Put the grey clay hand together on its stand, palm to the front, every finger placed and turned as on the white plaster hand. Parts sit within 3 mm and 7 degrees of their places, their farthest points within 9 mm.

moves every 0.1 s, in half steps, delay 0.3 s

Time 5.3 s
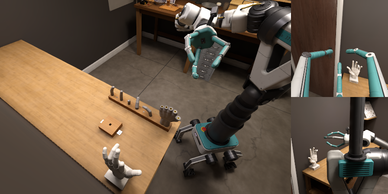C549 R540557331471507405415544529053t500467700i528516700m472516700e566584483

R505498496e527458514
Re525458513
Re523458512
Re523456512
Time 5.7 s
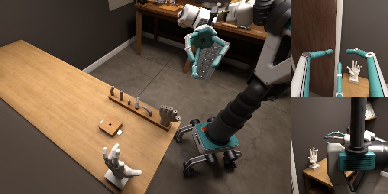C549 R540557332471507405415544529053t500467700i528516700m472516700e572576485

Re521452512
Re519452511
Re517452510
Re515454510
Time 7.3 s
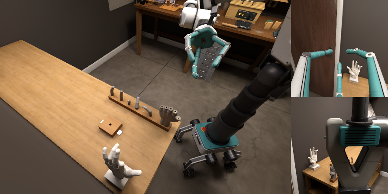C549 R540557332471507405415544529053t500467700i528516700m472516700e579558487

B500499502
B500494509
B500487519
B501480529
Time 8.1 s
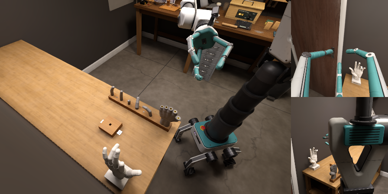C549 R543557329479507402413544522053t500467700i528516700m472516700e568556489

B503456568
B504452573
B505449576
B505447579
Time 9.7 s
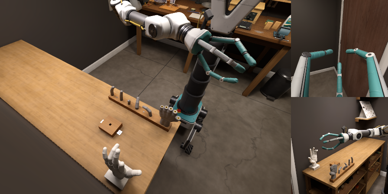C549 R568557328558507419425544450053t500467700i528516700m472516700e470557454

B500493511
hold
hold
hold
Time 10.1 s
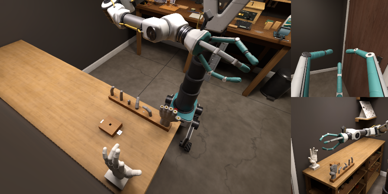C549 R571557329563507423429544445053t500467700i528516700m472516700e464558447

R508496503
hold
hold
hold
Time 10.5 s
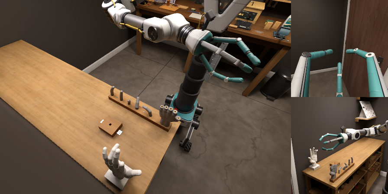C549 R572557329563507423429544446053t500467700i528516700m472516700e464558447

R503498502
hold
hold
hold
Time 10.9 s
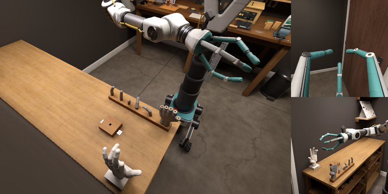C549 R571557329563507423429544445053t500467700i528516700m472516700e463557448

R502502504506504499500t500501500
R494510508514508500500
R480526518530518497500
R461542527543530494500
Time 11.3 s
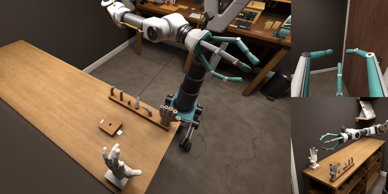C549 R571557329563507423429544446053t500467700i528516700m472516700e463557448

R444560531553540488500
R431570532558544485500
R425576533558544477500
R425578533557542475500
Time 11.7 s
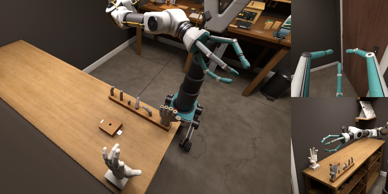C549 R566563331555520419425554463053t500468700i528516700m472516700e466565452

R425582533556542469500
R425582533557542465500
R422584530560542461500
R422584530559540459500
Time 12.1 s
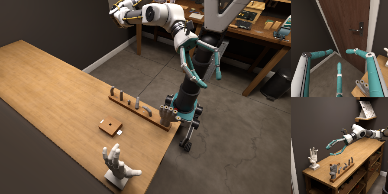C549 R550580337537545418430571508053t500468700i528516700m472516700e469569462

R426582528559538456500
R428578525559536456500
R432574523559534456500
R433574521560534457500
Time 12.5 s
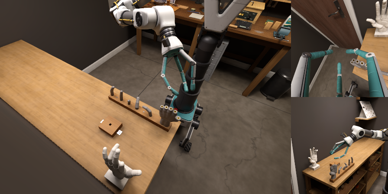C549 R538594342531561428451576543053t500468700i528516700m472516700e468568467

R437572519560532457500
R442570515560530457500
R450568511558528460500
R460564508550524467500
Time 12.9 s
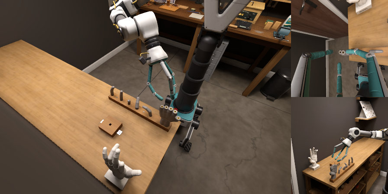C549 R526608347536575445482563575053t500468700i528516700m472516700e468567469

R474554506536516477500
R486540502522510486500
R497522500
R502508501504502498500
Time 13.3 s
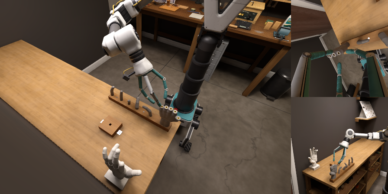C549 R517620350547581465507536593053t500468700i528516700m472516700e469570464

hold
hold
hold
hold
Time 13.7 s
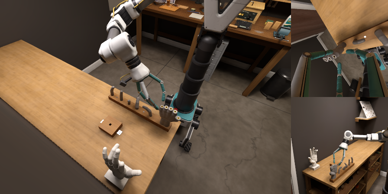C549 R516625351550581469512529595053t500468700i528516700m472516700e470572461

hold
R500498500
R500496500
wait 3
R507506497
R513514495
R523530489
R530542485
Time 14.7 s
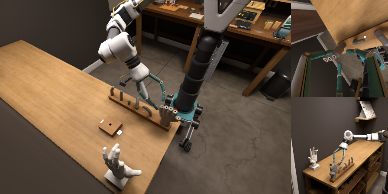C549 R516624351550581469512529595053t500468700i528516700m472516700e470572461

R533548484
R532548483
R528540485
R524532487
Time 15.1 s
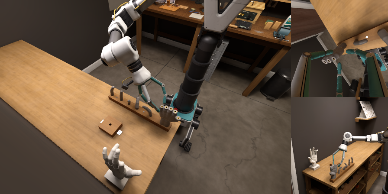C549 R519629349550581469512529595053t500468700i528516700m472516700e472574460

R519522491
R513514495
hold
R504502501
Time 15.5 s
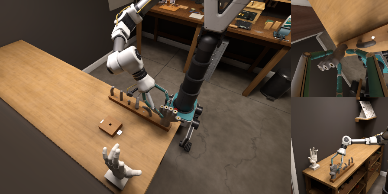C549 R524637346550581469512529595053t500468700i528516700m472516700e475579457

hold
hold
hold
Rt500503500i497498500m503498500
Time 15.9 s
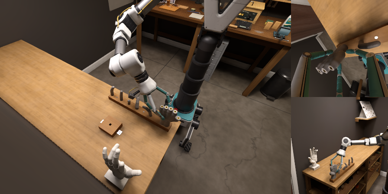C549 R525639346550581469512529595053t500468700i528516700m472516700e476579456

R503500502t500505500i495497500m505497500
Rt500505500
Rt500505500i495497500m505497500
Rt500505500i495497500m505497500
Rt500506500i495497500m505497500
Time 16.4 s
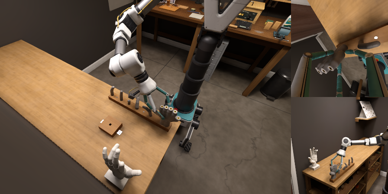C549 R525639346550581469512529595043t500472700i524514700m476514700e476579457

Rt500500499i495497500m505497500
Rt500502499i498499499m502499499
Rt500510497i488493496m512493496
Rt500520494i478488491m521488491
